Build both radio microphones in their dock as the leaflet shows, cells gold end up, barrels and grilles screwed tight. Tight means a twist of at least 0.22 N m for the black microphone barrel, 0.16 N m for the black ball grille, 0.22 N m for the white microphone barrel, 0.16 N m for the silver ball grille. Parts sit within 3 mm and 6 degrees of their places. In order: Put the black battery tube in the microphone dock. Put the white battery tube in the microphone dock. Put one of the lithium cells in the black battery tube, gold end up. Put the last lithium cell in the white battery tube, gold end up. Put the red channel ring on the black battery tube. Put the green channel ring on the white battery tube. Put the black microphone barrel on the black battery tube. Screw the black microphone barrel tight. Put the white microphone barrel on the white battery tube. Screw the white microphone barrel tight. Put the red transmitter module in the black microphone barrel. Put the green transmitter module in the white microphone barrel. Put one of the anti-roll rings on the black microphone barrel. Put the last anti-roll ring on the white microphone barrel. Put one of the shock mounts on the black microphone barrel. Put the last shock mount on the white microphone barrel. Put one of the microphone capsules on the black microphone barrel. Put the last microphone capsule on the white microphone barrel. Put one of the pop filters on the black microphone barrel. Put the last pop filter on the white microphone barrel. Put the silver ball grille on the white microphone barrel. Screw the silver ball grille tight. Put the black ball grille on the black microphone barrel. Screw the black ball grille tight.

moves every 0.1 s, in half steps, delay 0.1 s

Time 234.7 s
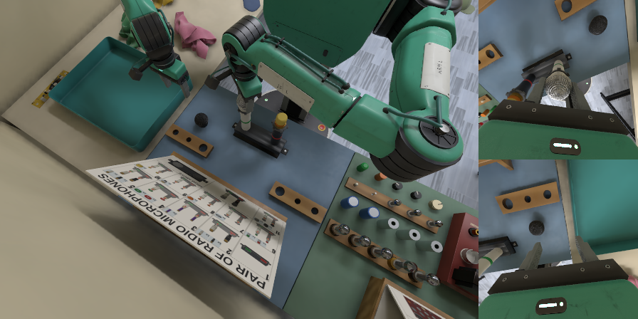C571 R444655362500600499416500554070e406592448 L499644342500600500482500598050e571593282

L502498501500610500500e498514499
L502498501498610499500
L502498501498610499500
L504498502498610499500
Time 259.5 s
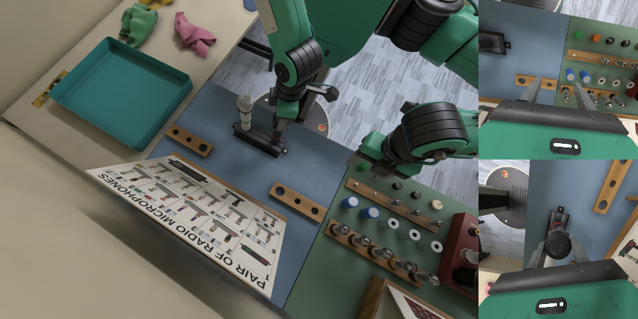C571 R526645327500600501471501404051e492524384 L574641287500600500584500446067e666602290

R501496503500518500500
hold
hold
R498500504
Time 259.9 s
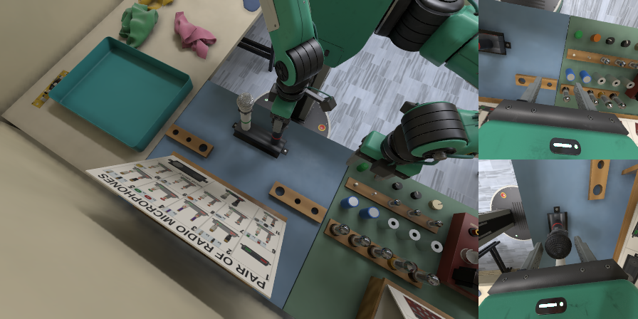C571 R526644327500600501456501410065e493523385 L574641287499600500584500446067e666602290

R498500504500492500500
R498500504500454500500
R499498502500412500500
R498500504500394500500
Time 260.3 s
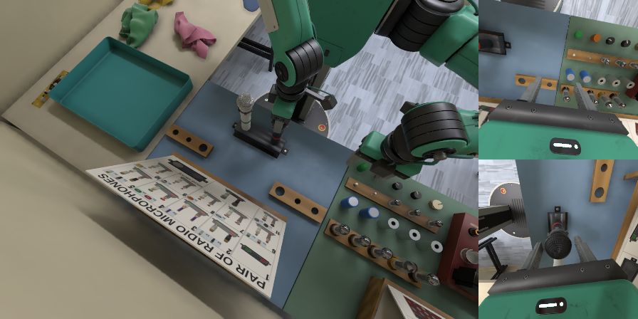C571 R526644327500600501479501402065e487526383 L575641287499600500584500446067e666602290

R498500504500392500500
R501500503499392502500
R501498503499390502500
R499500502500390500500
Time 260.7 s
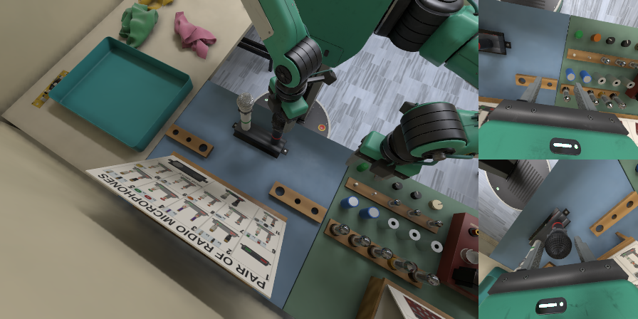C571 R526644327500600500557500418065e473533379 L574641287499600500584500446067e666602290

R498500504502392501500
R498500504502392501500
R499498502500390500500
R499500502500390500500
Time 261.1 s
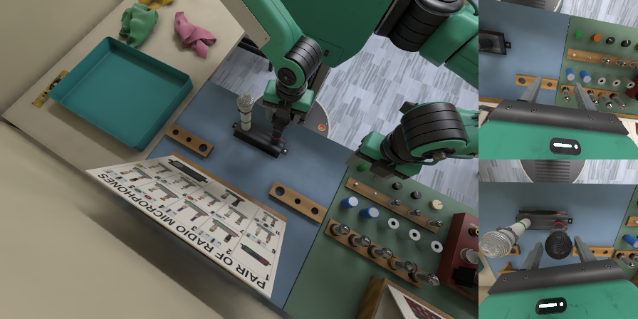C571 R526644326500600501600500496065e460544376 L574641287499600500584500446067e666602290

R500500504500392500500e465544485
R500500504500392500500
R500498504500390500500
R499500502500390500500
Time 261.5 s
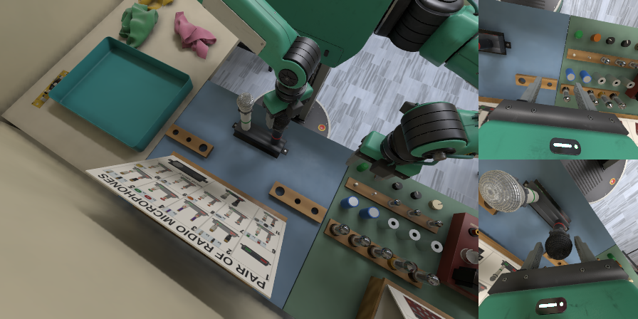C571 R526644327500600500578499562065e453553373 L574641287499600500584500446067e666602290

R499500502500392500500e479542487
R500500504501392503500
R500498504499390502500
R498500504500390500500
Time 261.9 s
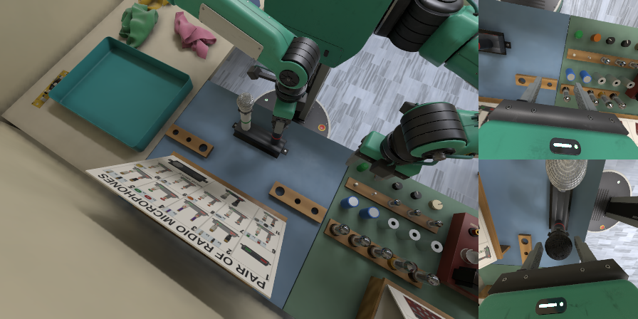C571 R526644327500600500508500600065e448562371 L574641287499600500584500446067e666602290

R498500504502390501500e485538489
R501500503502390501500
R501498503502394501500
R499498502500414500500e492526494
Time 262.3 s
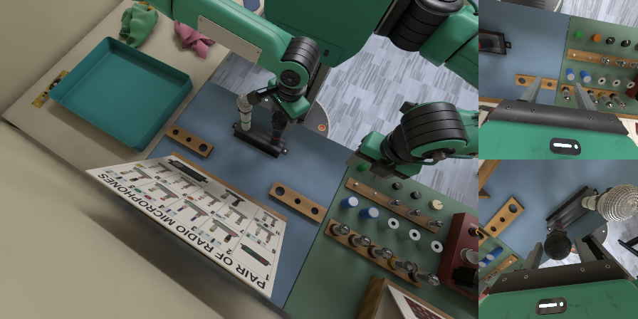C571 R526644327500600500432500574065e445570369 L574641287499600500584500446067e666602290

R499498502500440500500
R498498504500468500500
hold
hold
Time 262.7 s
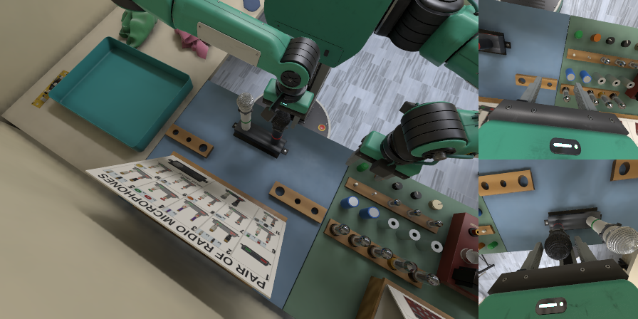C571 R526644327500600500410500543065e444572368 L574641287499600500584500446067e666602290

R501500503500500500460
R501500503500500500460
R499498502500500500460
R498498504500500500490
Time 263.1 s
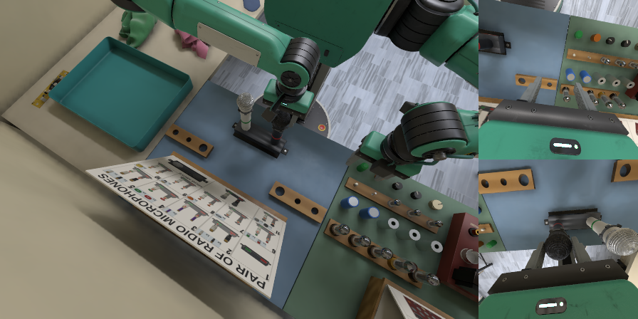C571 R526644327500600501410500543051e444572368 L574641287499600500584500446067e666602290

R498498504500500500490
R498498504500500500490
hold
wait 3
R501498503499546502500
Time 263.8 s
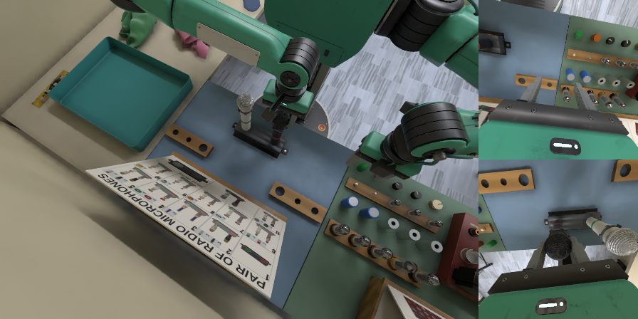C571 R526644327501600501410500543050e444572368 L574641287499600500584500446067e666602290

R501498503499592502500e511472505
R499498502498608499500
R498498504498608499500e511466509
R498496504498608499500
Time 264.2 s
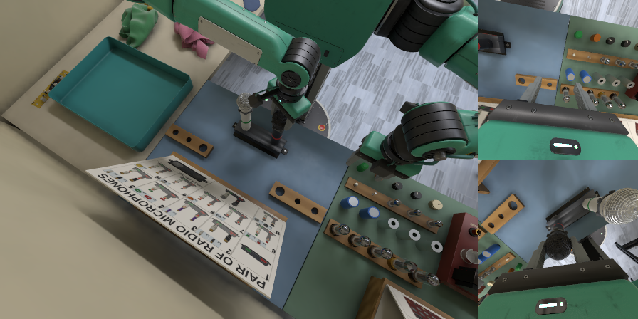C571 R526645327500600501462499592050e447566370 L574641287499600500584500446067e666602290

R499496502498608499500
R499496502498608499500e518464508
R499496502498608499500
R499496502497608501500e524458510
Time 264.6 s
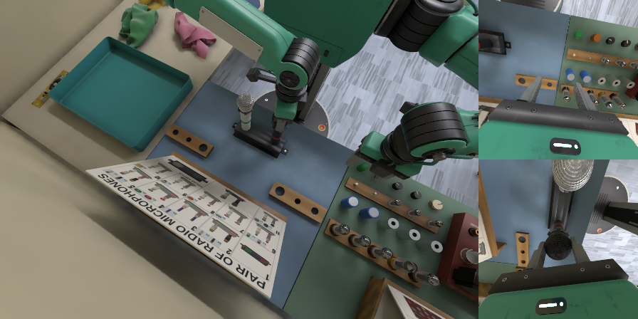C571 R526645327501600501540499592050e450558371 L574641287500600500584500446067e666602290

R499496502497608501500
R499496502497610501500e530456511
R499496502497608501500
R497494501497608501500
